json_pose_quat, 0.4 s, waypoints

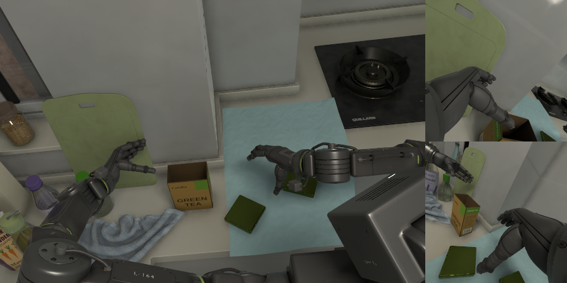R 418 137 166, 4 44 -90, 84 47 27, 81, tips 12 -15 101, 18 93 102, 3 94 103, -11 95 99, -24 92 83. L 475 423 212, 30 -89 -35, -95 -32 0, 81, tips 13 10 103, 18 -89 104, 3 -90 105, -11 -90 102, -24 -88 86. Camera -115 212 946, 64 4 -76, -5 -99 -10
{"right": {"position": [0.418, 0.137, 0.166], "rotation": [0.090, -0.471, -0.853, -0.205], "gripper": 0.081, "thumb": [0.012, -0.015, 0.101], "index": [0.018, 0.093, 0.102], "middle": [0.003, 0.094, 0.103], "ring": [-0.011, 0.095, 0.099], "little": [-0.024, 0.092, 0.083]}, "left": {"position": [0.475, 0.423, 0.212], "rotation": [0.334, 0.666, -0.479, 0.464], "gripper": 0.081, "thumb": [0.013, 0.010, 0.103], "index": [0.018, -0.089, 0.104], "middle": [0.003, -0.090, 0.105], "ring": [-0.011, -0.090, 0.102], "little": [-0.024, -0.088, 0.086]}}

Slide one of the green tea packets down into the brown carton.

{"right": {"position": [0.394, 0.201, 0.076], "rotation": [-0.085, -0.342, -0.935, -0.039], "thumb": [0.013, -0.014, 0.101], "middle": [0.003, 0.093, 0.103], "ring": [-0.011, 0.094, 0.100], "little": [-0.024, 0.091, 0.083]}, "left": {"position": [0.469, 0.430, 0.123], "rotation": [0.360, 0.621, -0.576, 0.391]}}
